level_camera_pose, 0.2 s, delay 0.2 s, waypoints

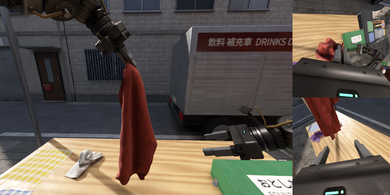R 212 244 323, -77 46 44, 50 0 87, 80. L -52 -20 413, 58 76 29, 77 -42 -48, 5. Base. Head 0 14. Camera 1380, 0 24 97, 100 0 0
R553561331423546544550500587080 L487495353558576529577458452005 B500500500 E500500

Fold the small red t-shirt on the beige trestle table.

R553561331423547544550501587080 L487496353557577529568475432000
